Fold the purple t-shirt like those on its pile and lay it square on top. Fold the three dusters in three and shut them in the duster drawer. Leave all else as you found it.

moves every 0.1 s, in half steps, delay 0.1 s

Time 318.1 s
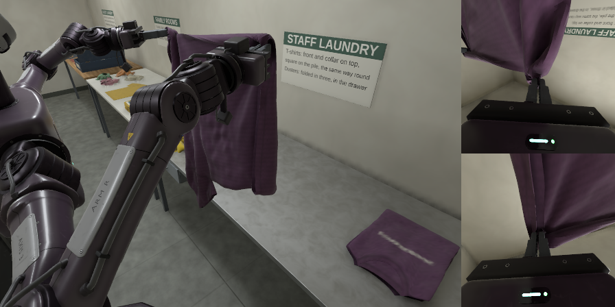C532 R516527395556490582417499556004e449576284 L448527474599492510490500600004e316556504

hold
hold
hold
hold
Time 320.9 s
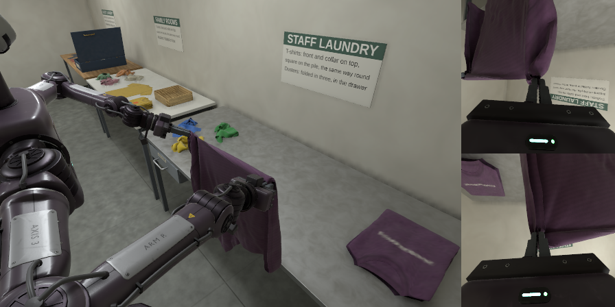C532 R521626396552546573418500558004e447574283 L452627480589545510489501599004e322577506

R479600482485500511500e518502516 L481600491496496520500
R479598482482500511500e524504518 L479598490499496520500
R479598482482500511500 L478600489499496520500
R477598480484500510500 L479598490497496519500
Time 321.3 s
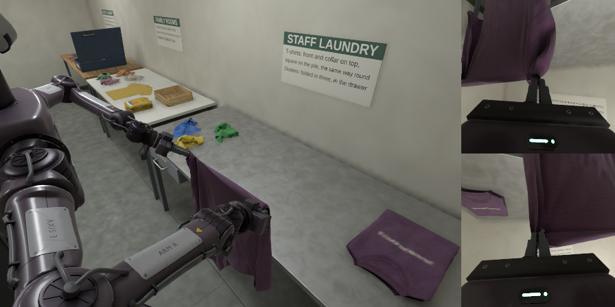C532 R517649392546559567418500557004e452574286 L449649478581558511486500599004e328582506

R477598480484502510500 L480600493497496519500
R479598482484502510500 L480598493497496519500e539526497
R480590483485500511500 L481590491497496519500
R486554488491500508500 L487554494498498511500
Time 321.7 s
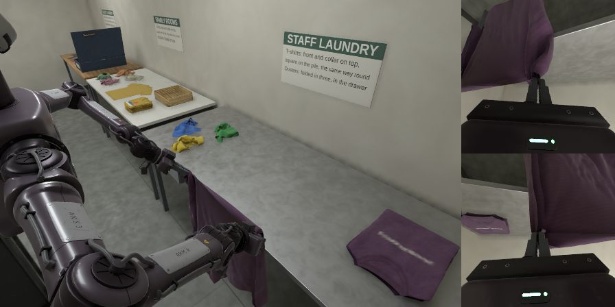C532 R513668389542568560418500557004e458575291 L446668477572568512484500599004e334586506

R492516493 L491518498
hold
hold
hold
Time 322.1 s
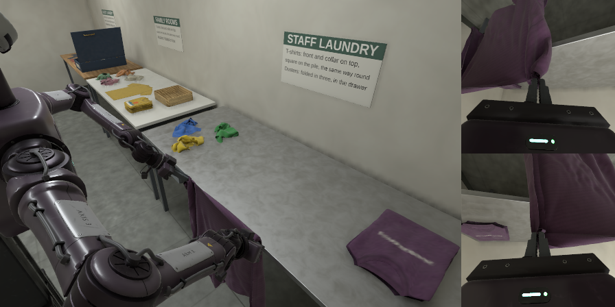C532 R512673388540571558418500557004e460576293 L445673476570571511484500599004e336589505

hold
hold
hold
hold
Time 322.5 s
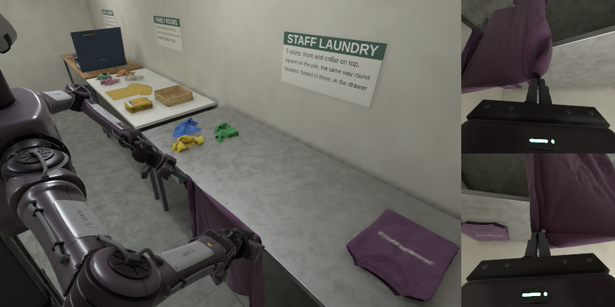C532 R513673388540571558418500557004e460576293 L445673476570571511484501599004e336589505

hold
hold
hold
hold
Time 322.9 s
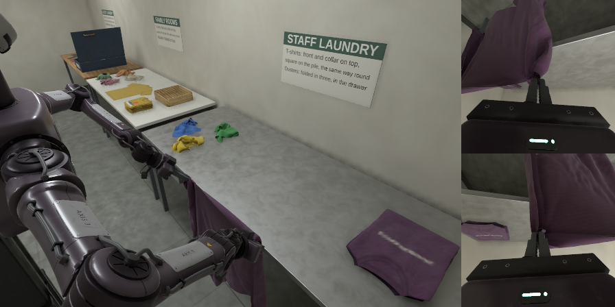C532 R512673388540571558418500557004e460576293 L445673476570570511484500599004e336589505

hold
hold
hold
hold
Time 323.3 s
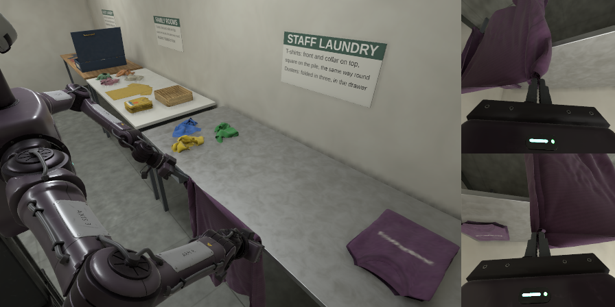C532 R512673388540571558418500557004e460576293 L445673476570570511484500599004e336589505

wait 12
B502500500
B506500500
B510500500
R500500503 B515500500
